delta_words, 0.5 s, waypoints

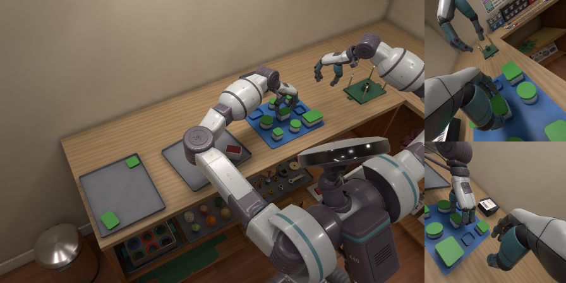R 514 1057 1274, 0 100 0, -77 0 64, 44, tips 21 26 153, 34 90 155, 9 90 154. L 329 1176 1210, 0 100 0, -87 0 -50, 55, tips 22 -19 153, 34 -95 154, 9 -94 155. Base. Camera 1248, -1 76 65, 100 1 0

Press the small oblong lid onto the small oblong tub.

R right 0 close 1t500500500i500501500m500501500 L down 13 tipaway 0 close 14t500495499i500502500m500503499 B500500500
